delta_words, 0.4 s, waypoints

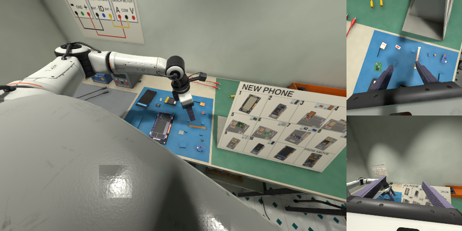R 369 53 -34, -19 7 98, 94 31 16, 128. L 87 461 367, 31 95 5, 17 0 -98, 79. Base. Head 35 53. Camera 523, 0 80 60, 100 0 0

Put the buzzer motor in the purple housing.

R right 0 L right 68 down 1 away 23 cw 33 tipright 3 B500500500 E499500
